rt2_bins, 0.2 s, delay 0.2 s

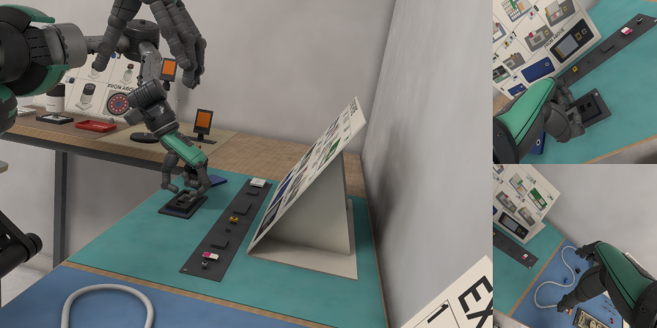R 480 -189 308, 0 0 -100, 100 0 0, 96, tips 15 -12 123, 21 106 124, 4 106 125, -13 107 122, -28 104 102. L 466 139 25, 1 -1 -100, -100 7 -1, 13, tips 18 -28 106, 18 -67 108, 7 -44 74, -10 -41 63, -22 -40 58. Base. Camera 666 -713 359, -9 96 -27, 98 13 14

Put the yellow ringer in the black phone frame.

0 128 128 128 128 128 128 0 128 128 128 128 128 128 128 128 128 128 128 128 128 128 128 130 127 134 128 128 128 222 128 128 128 128 128 128 128 128 128 128 129 128 129 129 129 128 128 128
